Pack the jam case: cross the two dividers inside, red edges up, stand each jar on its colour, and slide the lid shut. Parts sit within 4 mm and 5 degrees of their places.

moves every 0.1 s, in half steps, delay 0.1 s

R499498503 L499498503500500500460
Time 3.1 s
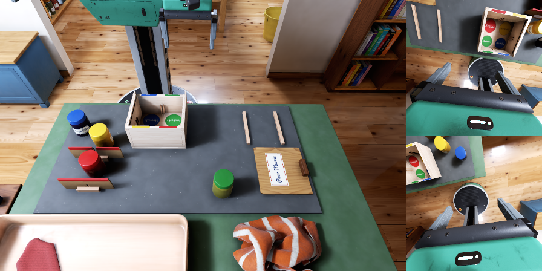C552 R393571412500600500400500502110e303530429 L490591397500600500400500501110e571550442

R486498503 L491492496500496500460
R465498503 L482482487500488500460
R435500502 L460488470500474500460
R408500503e431534552 L439510452500458500460
R389500502e422540569 L425532439500448500469
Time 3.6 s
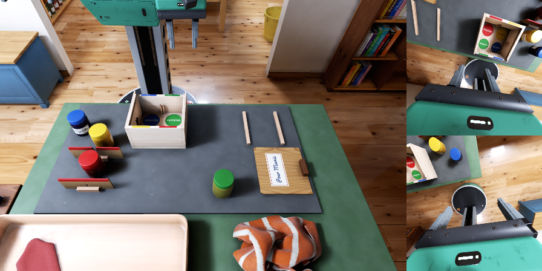C552 R384571412500600501400500502110e297533433 L485590392500600500401500487036e567548438

R380498503e424546577 L422546434499444498500
R384498505e430550576 L422554434499442498500
R396498506e444546568 L424556435498440501500
R417498503e460536555 L425558436498440501500
R442498503e475526537 L425560436498440501500
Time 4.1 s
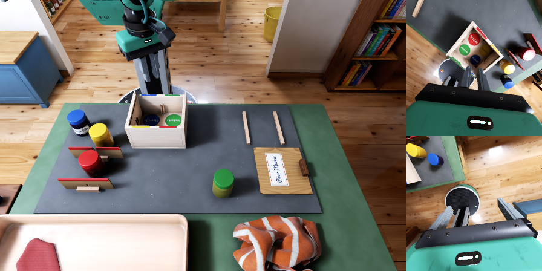C552 R354571412501600501400501502110e278545452 L464603374501600501421501438016e549546419

R469498501e487512518 L426562434498440501500
R489498501 L427564435498440501500
L429564439498442501500
L432568440498442501500
L437570446498444501500e416532464
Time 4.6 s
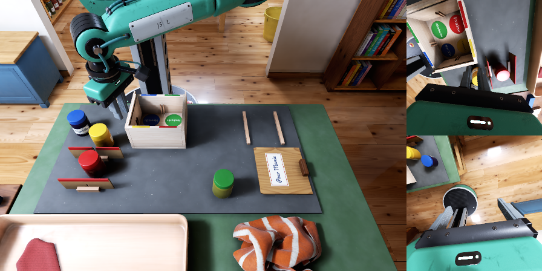C552 R347571412500600501400500502110e274549458 L444620356500600501465501406016e526552404

L446570452497448499500e422534470
L463560466497458499500
L482548485498474501500
L497528495498488501500
L502510499
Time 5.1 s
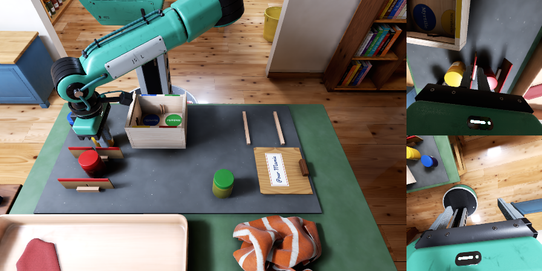C552 R347571412500600501400500502110e274548458 L434635347501600500501500400016e510560397

hold
hold
hold
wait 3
R505496504 L502496503
L503496505
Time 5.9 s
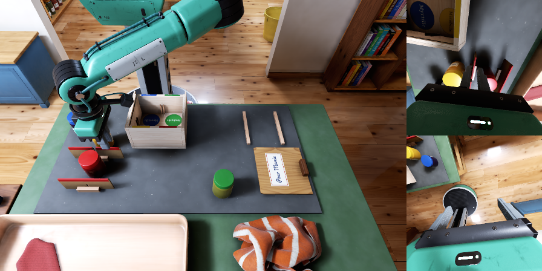C552 R347571412500600501400500502110e274548458 L434636347501600500501500400016e510561397

hold
hold
L503500501
L501512502500498500500
L501526502
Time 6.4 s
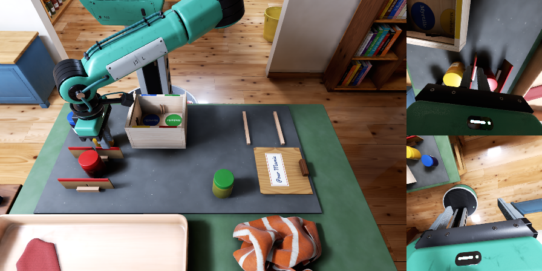C552 R348571413500600501400500502110e274548458 L434636347501600500501500400016e510561397

L501536502
L503536501
L504528503
L502518503498500501484e497508499
L501510502e492502498
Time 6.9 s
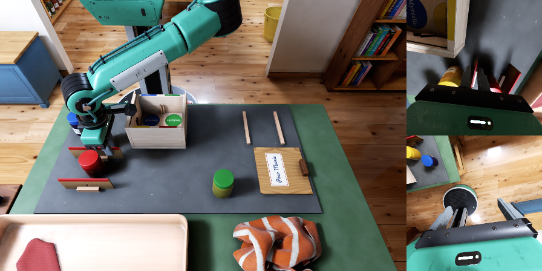C552 R348571413500600501400500502110e274548458 L434645347501600500502500400016e509566397

hold
hold
hold
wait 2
L502482503
L502460503
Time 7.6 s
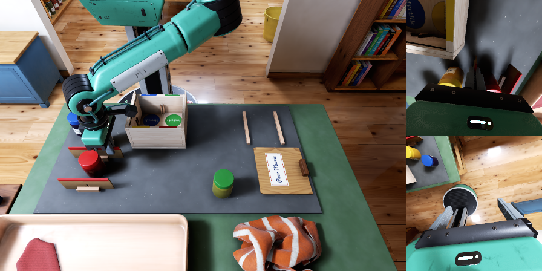C552 R348571413500600501400500502110e274549458 L434646347500600499502499400002e509566397

L503430501
L506410503
L518394513e521444513
L534394524e536442519
L561408539e561450528
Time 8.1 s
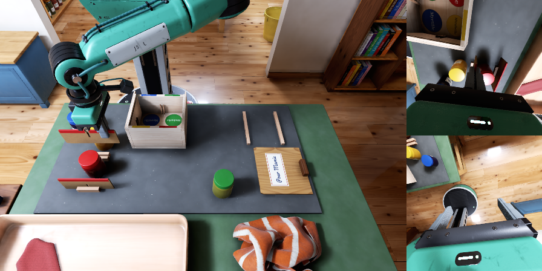C552 R348571413500600501400500502110e274548458 L436624348500600499502499400002e513556399

L580432554e582464536
L594460562e596478545
L602482567e599492550
L604498568e597500555
L602504567
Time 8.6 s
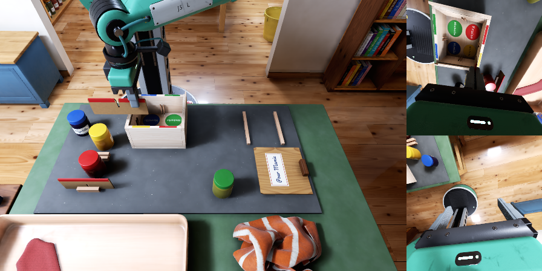C552 R348571413500600501400500502110e274548458 L459612363500600499502499400002e536547410

L589512560
L571516550
R501498502 L545518532
L522516515502500499500
L507510505
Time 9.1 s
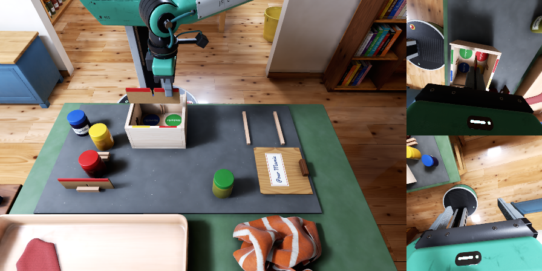C552 R348570413500600501400500502110e274548458 L477615375500600499502499400002e556550424

hold
hold
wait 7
L501506502
L501516502
L501528502
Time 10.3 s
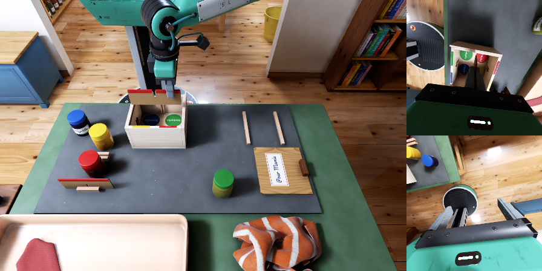C552 R348570413500600501400500502110e274548458 L478616376500600500502500400002e556551424

L501538502e496512493
L501544502
L501542502
L501542502
L501544502
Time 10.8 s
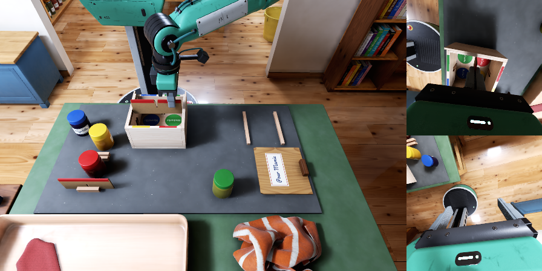C552 R348570413500600501400500502110e274549458 L478626375501600500502500400002e556555423

L501544502
L499544503
L499538503e496512493
L501534502
L501528502
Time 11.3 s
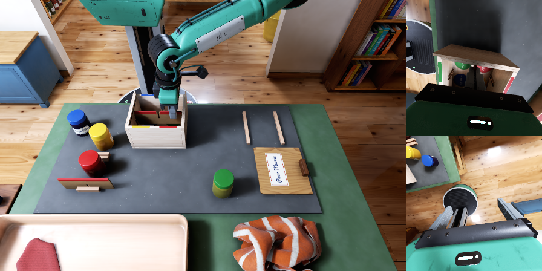C552 R348570413500600501400500502110e274548458 L477639375500600500502500400002e555560421

L501524502
L501512502
L501502502
hold
hold
L501500502500500500514
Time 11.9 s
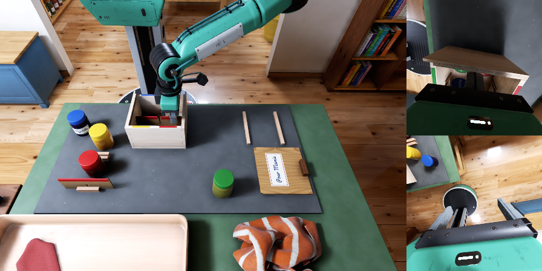C552 R348570413500600501400500502110e274548458 L478644375500600500502500400002e555562420

hold
hold
hold
L499486503
L499464503
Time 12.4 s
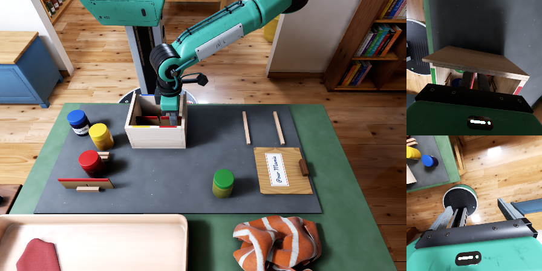C552 R348570413500600501400500502110e274548458 L478644375500600500502500400016e555562420

L501434502
L501408502e504462511
L491396491e493452504
L475400472e473454488
L456432449
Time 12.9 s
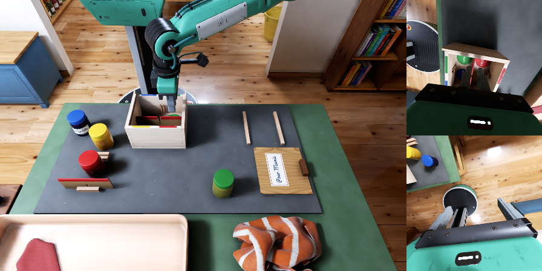C552 R348570413500600501400500502110e274548458 L477626375500600500502500400016e555554422

L436478426
L424510409
L422520406
L420522407e393518440
L421522409e387520446
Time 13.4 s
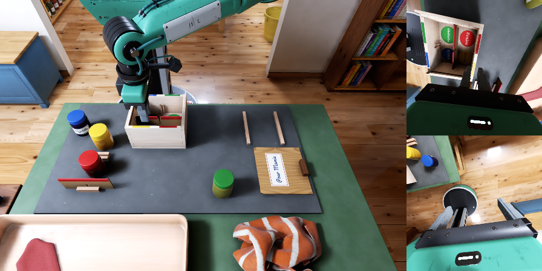C552 R348571412500600501400500502110e274548458 L460619355501600501502501400016e535552408

L420520407e381528452
L422522406e374536458
L428530412e375544469
L436544423e377554477
L456550447e406552488
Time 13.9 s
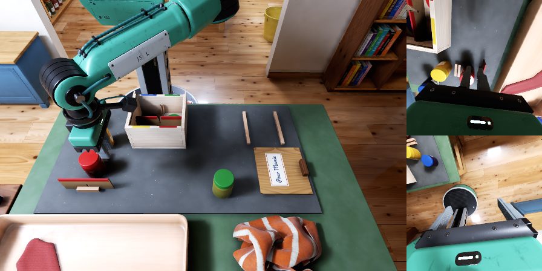C552 R348571413500600501400500502110e274548458 L441624332501600501502501400016e503560396

L480548472497500502500e445540492
L498534492
L503514501
hold
L501500502
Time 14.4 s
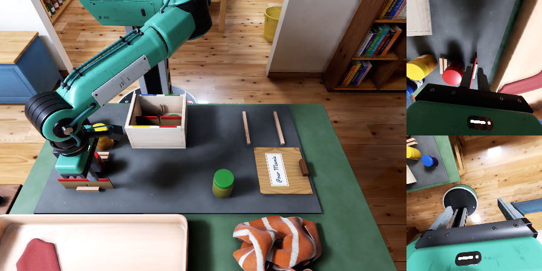C552 R348570413500600501400500502110e274548458 L433635322500600500502500400016e491567395

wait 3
L504498503
hold
L504498503
hold
L504498503
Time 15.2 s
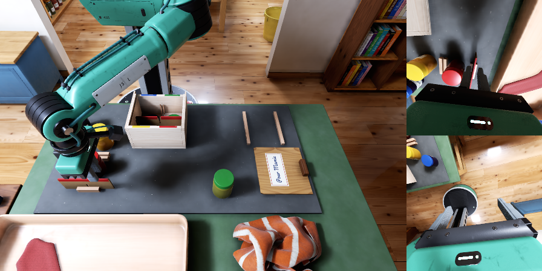C552 R348571413500600501400500502110e274548458 L433635322500600499502499400016e491568395

hold
hold
L502512503
L501528502
L503538501
L501536502
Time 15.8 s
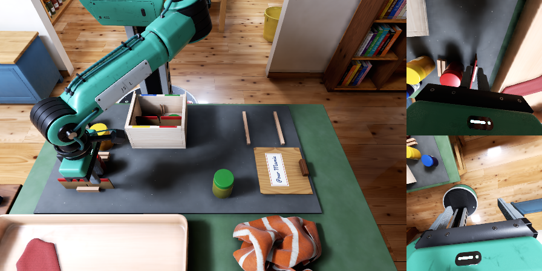C552 R348571413500600501400500502110e274548458 L433640322500600499502499400016e491570394

L502530503
L502518503500500500484
L504508503
hold
hold
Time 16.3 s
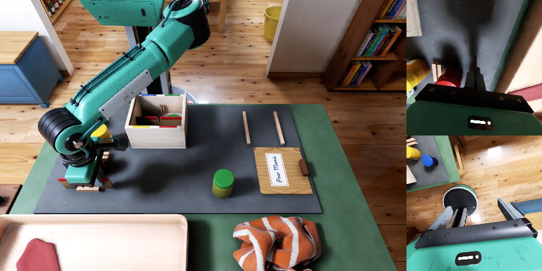C552 R348570413500600501400500502110e274548458 L433645322500600500502500400002e490574394

hold
hold
L502484503
L502462503
L502434503500506500500e498466501
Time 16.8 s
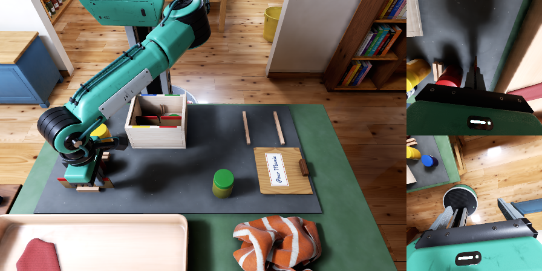C552 R348571413500600501400500502110e274548458 L433644322500600500502500400002e491573394

L503414505500514500500e502454503
L509398511500536500500e515450506
L516394521500558500500e530448508
L531398540500570500500e554446511
L547414559501572502500e578450516
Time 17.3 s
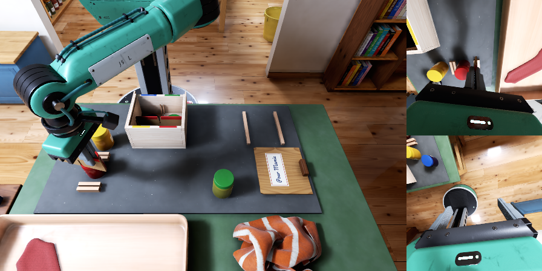C552 R348570413500600501400500502110e274548458 L434622324500600499477499403002e496560395

L560438574503572501500
L568462585502572499500
L571482591502572499500
L572496592503572501500e605498540
L572508592503570501500
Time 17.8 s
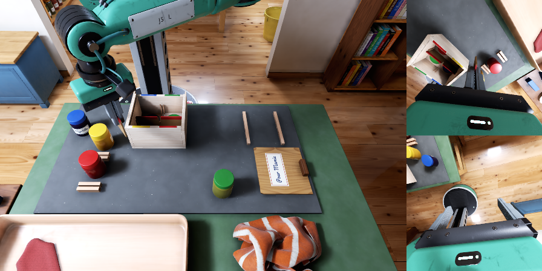C552 R348570413500600501400500502110e274548458 L452608346500600499417500444002e522551403

L568516588502568499500
L557526573502558499500
L542532554502546499500
L523532533502530499500
L511524515500516500500
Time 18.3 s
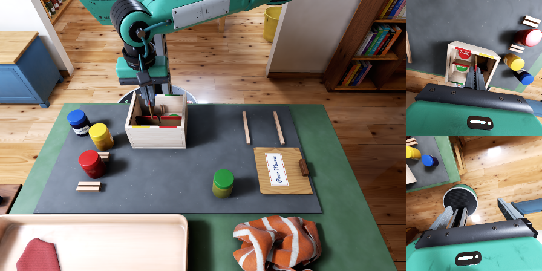C552 R348570413500600501400500502110e274548458 L465613364500600500400500491002e544555413

L503512505
hold
L501498502500500500500
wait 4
L498500501
hold
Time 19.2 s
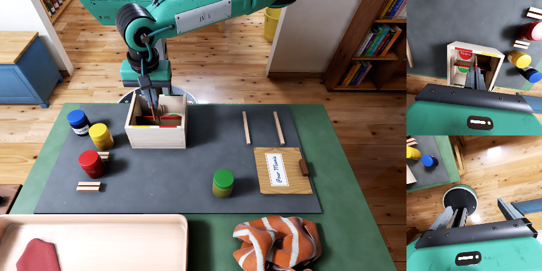C552 R348570413500600501400500502110e274548458 L467617365500600500400500498002e546557414

hold
hold
L500506504
L500516504e496502497
L501528502
L501536502
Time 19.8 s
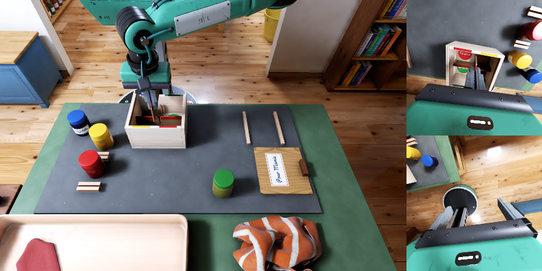C552 R348570413500600501400500502110e274549458 L466618365500600500400500498002e546557414

L501544502
L501544502
L501542502
L501542502
L502544503
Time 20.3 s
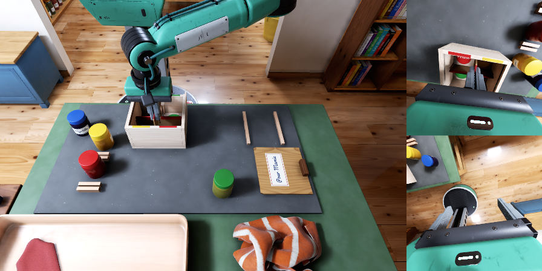C552 R348570413500600501400500502110e274549458 L466630365500600500400500498002e545562413

L501544502e494516494
L501540502
L499532503
L502528503
L501522502
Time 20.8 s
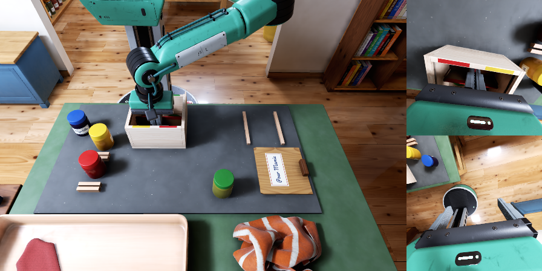C552 R348570413500600501400500502110e274548458 L466641365500600500400500498002e545567412

L501514502
hold
hold
hold
L501498502
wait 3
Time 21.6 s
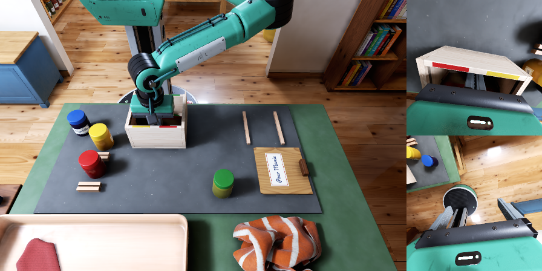C552 R348571413500600501400500502110e274548458 L466644365500600500400500498002e544568412

L501498502500500500514
hold
hold
hold
L501490502
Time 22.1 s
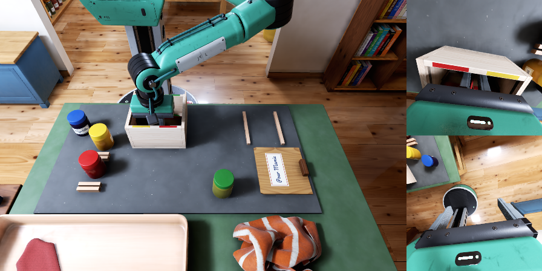C552 R348570413500600501400500502110e274548458 L466644365500600500400500498016e544568411

L501472502
L501444502
L501414502
L494396501e497452504
L475394500e481448495
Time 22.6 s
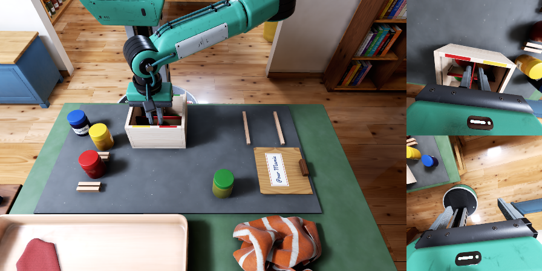C552 R348570413500600501400500502110e274548458 L466630365500600500400500498016e545564413

L446416498498508501540e456460479
L411466492493528499540e434482464
L385508487485550502540e420504455
L375522485481572506540e418520456
L379526488478578510540e430524466
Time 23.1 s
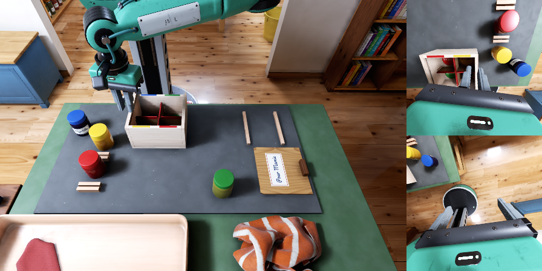C552 R348571413500600501400500502110e274548458 L445619363498600493403500524016e533556406

L394538491481568511540
L421546494486550508540
L460548497493524504523
L488538500497506504500
L501520502
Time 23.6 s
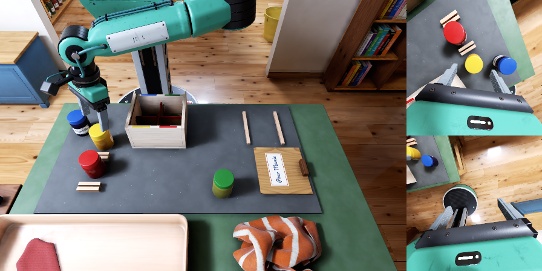C552 R348571413500600501400500502110e274548458 L424630360488598485423500564080e519564399

hold
hold
hold
hold
hold
L503516501
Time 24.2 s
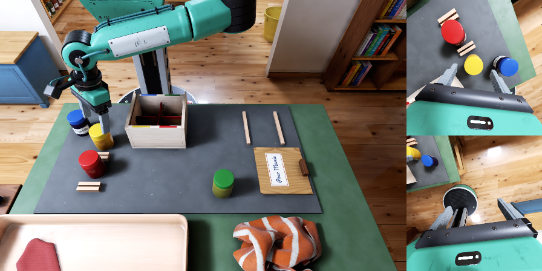C552 R348571413500600501400500502110e274548458 L424631360487598484423500564080e519566399

L502534499
L502536499500502500500
L503524501500502500460
L501512502500500500460
L501504502500498500460e495498498
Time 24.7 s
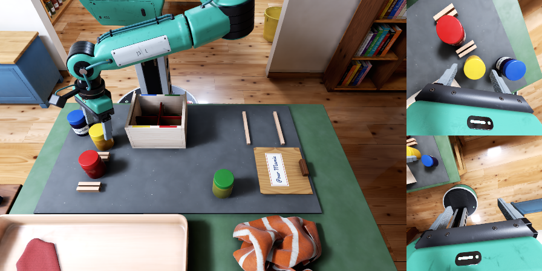C552 R348571413500600501400500502110e274548458 L424638360487598485424500565079e518569399

L501500502500500500460
L502500503500500500490
L502500503500500500490
L502500503500500500490
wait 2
L501482502
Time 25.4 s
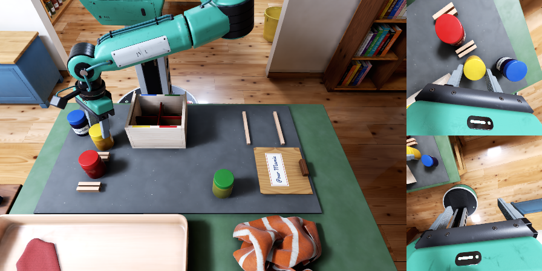C552 R348571413500600501400500502110e274548458 L424639360487598484423500564053e518569399

L501462502
L503434501
L506412503
L515394506e512448509
L529390507e525444516
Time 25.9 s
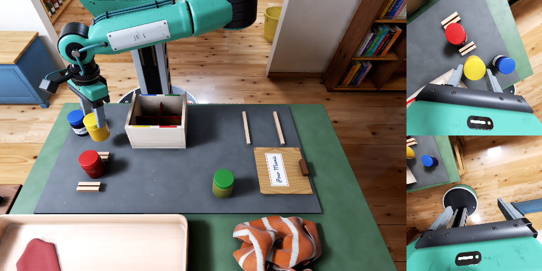C552 R348571413500600501400500502110e274548458 L424627360487598485423500564053e519563400

L555404513e549454526
L581428519e570472534
L602462523e585492542
L609488524e591504548
L597508521e577512544
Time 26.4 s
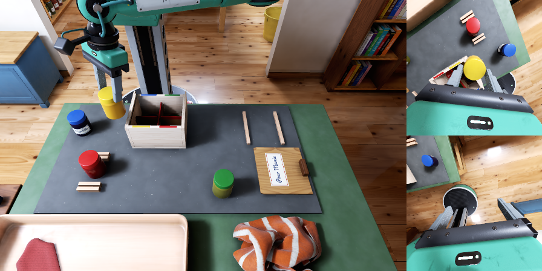C552 R348570413500600501400500502110e274548458 L444606364487598484423500564053e534553408

L576516517e556514535
L544518510
L519516505
L506508503
hold
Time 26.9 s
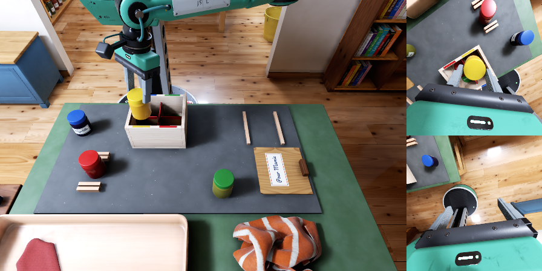C552 R348570413500600501400500502110e274548458 L457610367487598485423500564053e549556416

hold
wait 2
L499506503
L499514503
L501530502
L501544502
